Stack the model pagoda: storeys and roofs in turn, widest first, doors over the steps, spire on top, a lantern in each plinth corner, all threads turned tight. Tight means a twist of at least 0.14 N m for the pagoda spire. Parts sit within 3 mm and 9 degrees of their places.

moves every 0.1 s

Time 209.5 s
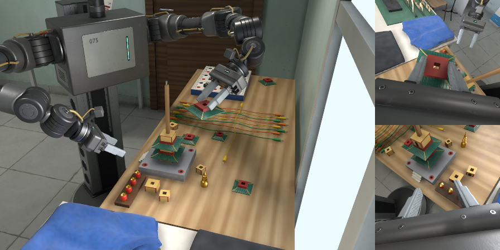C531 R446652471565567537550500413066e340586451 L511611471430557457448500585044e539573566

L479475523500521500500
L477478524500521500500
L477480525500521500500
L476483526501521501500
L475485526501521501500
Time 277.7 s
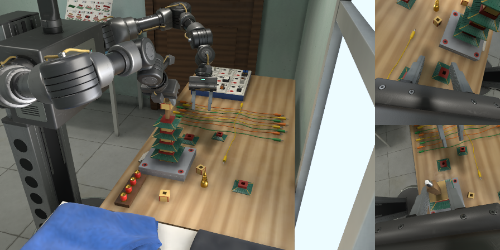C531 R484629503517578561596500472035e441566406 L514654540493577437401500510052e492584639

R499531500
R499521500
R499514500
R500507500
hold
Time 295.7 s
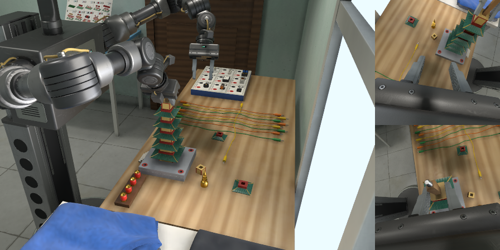C531 R484627503517578560596500472030e441566406 L514621540493578437401500511051e487567639

hold
hold
R500499500500500500517
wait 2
R499500500
hold
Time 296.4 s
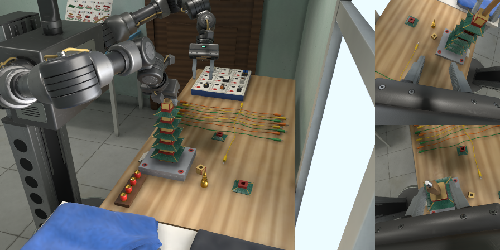C531 R484627503517578560596500472047e441566406 L514621540493578437401500511051e487567639

hold
R499495495
R497486486
R496479477500501500500
R498478471500503500500
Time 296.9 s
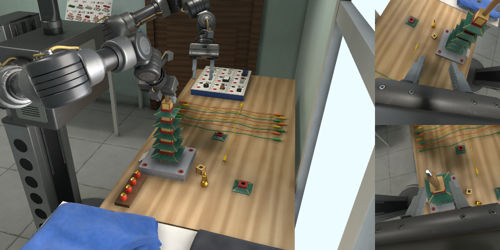C531 R483621497518578560596500471047e437564403 L514621540493578437401500511051e487567639

R507489470500508500500
R519504472499514500500
R527517475499518501500
R530522478499520501500e502508498
R529523480499520500500
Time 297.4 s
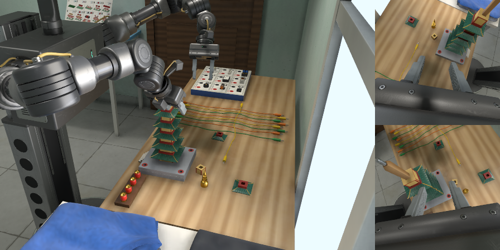C531 R493626484532579553585501447047e432566398 L515621540493578437401500511051e487567639

R527523483499520500500
R526524485499520500500
R525525488499520500500
R525525489499520500500
R524526490500520500500
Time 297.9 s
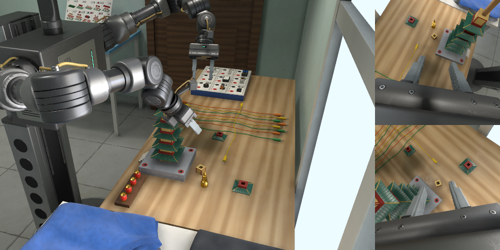C531 R506638477548579537561500421047e438572400 L514621540493578437401500511051e487567639

R523525492500519500500
R523525492500520500500
R523526493500520499500e518509518
R522526494499520499500e518509519
R523526494499519500500
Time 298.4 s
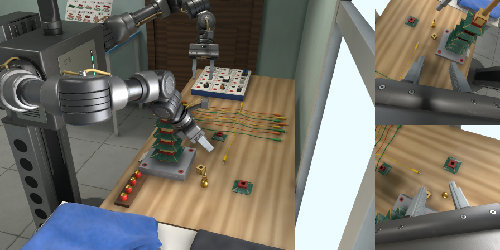C531 R518651473558579519531500405047e446577408 L514621540493578437401500511051e487567639

R524525494500520500500
R526525493500520499500
R527526494500520499500
R530525495500519499500
R532525495500520499500
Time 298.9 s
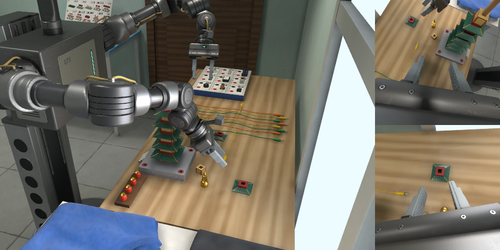C531 R532664470561579499497501400047e457586421 L514621540493578437401500511051e487567639

R534524496499519499500
R537524496499519499500
R535520497500516499500
R529515498500513499500
R518508499500508499500
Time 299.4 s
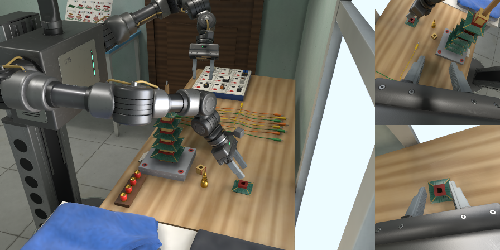C531 R549674468559578481469500405047e465597440 L515621540493578437401500511051e487567639

R508503500
hold
hold
hold
R501512499
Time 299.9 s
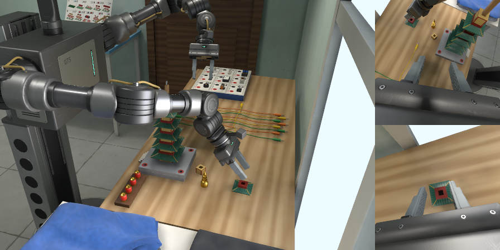C531 R550675468560578480468501405047e466598443 L514621540493578437401500511051e487567639

R501524499
R500530499499500500500
R500524499
R499515500
hold
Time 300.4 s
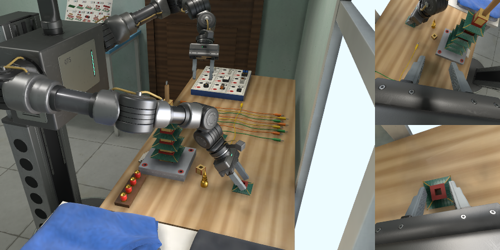C531 R550686468560578479468500405047e466606445 L514621540493578437401500511051e487567639

hold
R499500500500500500460
R500500500500500500460
R500500500500500500460
R500500500500500500463
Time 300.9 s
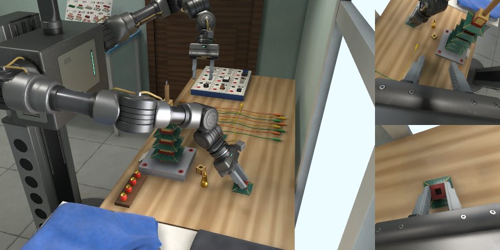C531 R550686468560578479468500405029e466606445 L514621540493578437401500511051e487567639

hold
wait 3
R500486500e501487499
R500472500
R498461501500499500500
R495459503500496500500
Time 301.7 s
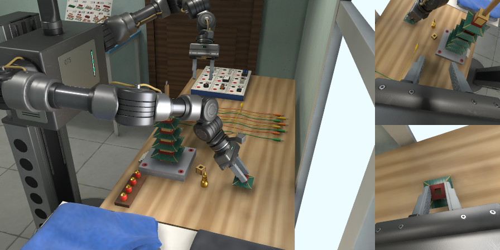C531 R550677468560577480468500405029e466599443 L514621540493578437401500511051e487567639

R489456506500491500500
R483454510501486501500
R477451513501483501500
R475450515500481501500
R474448516500480501500
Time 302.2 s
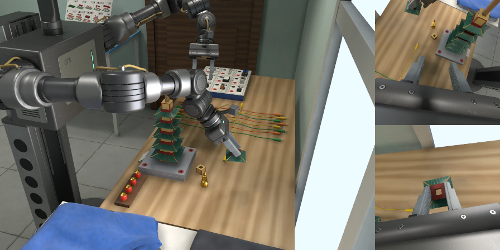C531 R541653473563578495492500400029e461582431 L514621540493578437401500511051e487567639

R474449515500479501500e481463476
R473448515500479500500
R473449515500480501500
R473449516500479501500
R473451516500479501500
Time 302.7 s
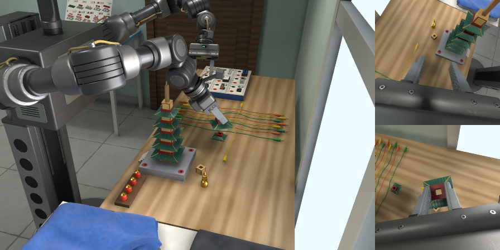C531 R529630480561578514523499403029e451565420 L514621540493578437401500511051e487567639

R472455516501479500500
R472458515501480500500
R471463515500480501500
R471467516500479501500
R470472516500479500500
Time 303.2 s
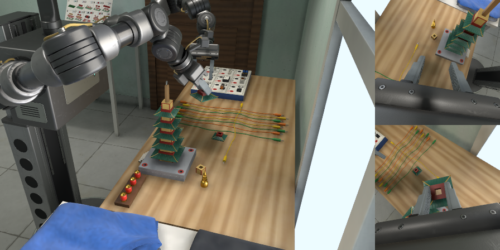C531 R513607489550579536559500419029e442555414 L514621540493578437401500511051e487567639

R471476515500479500500e487489492
R470481515501479500500e488491493
R469484516501479500500e491494494
R469489515501480500500
R469492515500480500500
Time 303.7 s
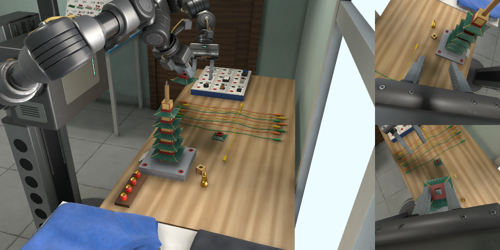C531 R498598497535578552584500445029e436552411 L514621540493578437401500511051e487567639

R469497514500480500500
R470500513501481500500
R475502510501485501500
R483502507501489501500
R491501505500494500500
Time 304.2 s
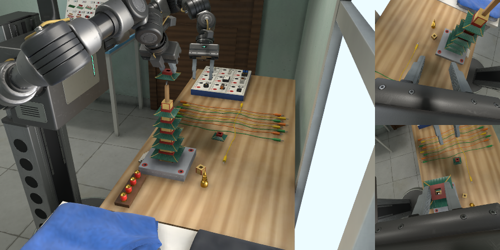C531 R485598502518578560596500471029e436553409 L514621540493578437401500511051e487567639

hold
R499500500
hold
hold
R500500500
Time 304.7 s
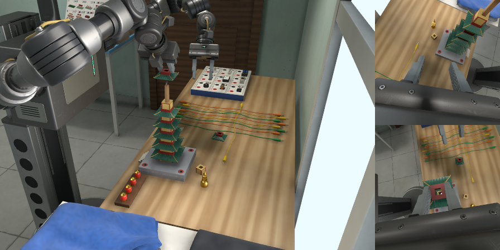C531 R484598503517578560596500472029e436553409 L514621540493578437401500511051e487567639

R500501501
R500506501
R500511500
R500515499
R500516499
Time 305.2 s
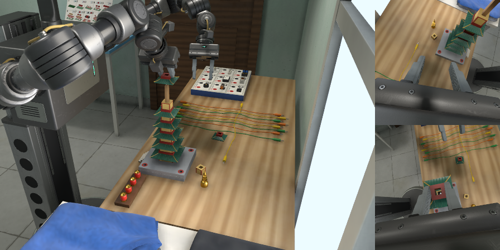C531 R484603503517578560596500472029e437556408 L514621540493578437401500511051e487567639

R500517500
R500518500
R500523500
R500527500
R500526500
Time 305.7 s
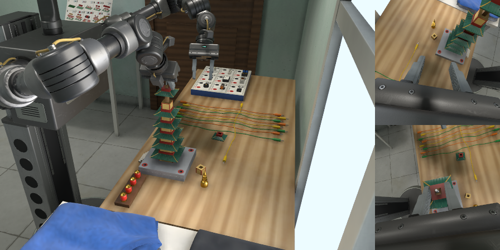C531 R484614503517578560596500472029e439562407 L514621540493578437401500511051e487567639

R500522500
R499517500e502507499
R499512500
hold
R500502500
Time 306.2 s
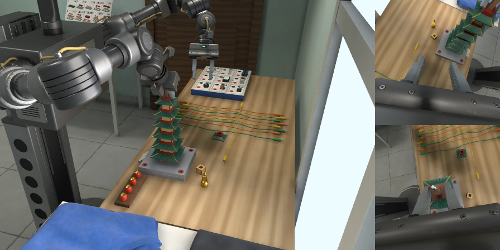C531 R484621503517578560596500472029e441566406 L514621540493578437401500511051e487567639

hold
hold
hold
R500500500500500500517
hold
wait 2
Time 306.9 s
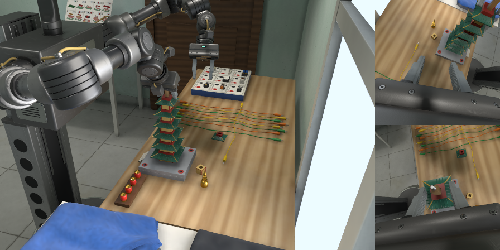C531 R484621503517578560596500473046e441566406 L514621540493578437401500511051e487567639

R498495495 L500505495500502500491
R495487485 L500514486500504500500
R493479473 L499524476500507500500
R490475463 L498532467500510500500
R487478456500502500500 L498537463500511500500
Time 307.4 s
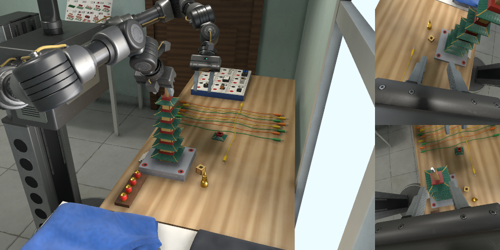C531 R481612491518578560596500472046e433564399 L514632530486578439403500522042e493570631

R485486452500505500500 L498539463500511500500
R484494450500506500500e457503468 L498538463500511500500
R483499449500507501500 L498538463500512500500
R483501449500507501500 L498539463500512499500
R484503450500507500500 L498539463500512499500
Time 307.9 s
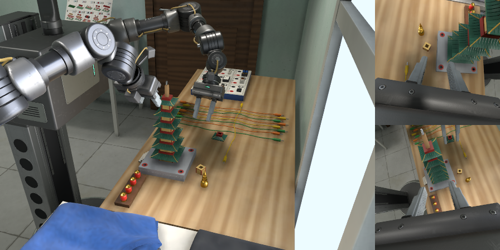C531 R472610466524577558592500461046e411566384 L513651511474578443409500542042e503579609

R487502458500506500500 L498539463500511500500
R490501469499505500500 L499538463500511500500
R494500481 L499537465500511500500
L499536467500511500500
L499531471499509499500
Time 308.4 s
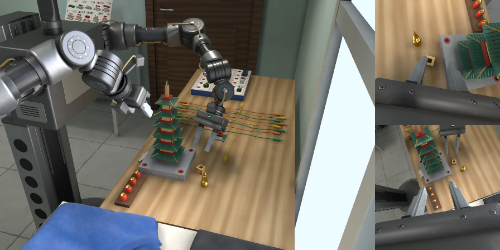C531 R468610454528578556590500456046e399570378 L512669494463578449418499558042e506591583

L499523478499507499500
L499514487500504499500
L500506494
R499500500 L500501499500500500500
hold
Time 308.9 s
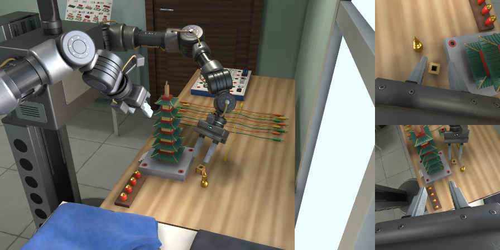C531 R468610454528578556590500456046e399570378 L512676488460578451423500563042e505595573

hold
L501512500
L501524500
L500530500
L500525500
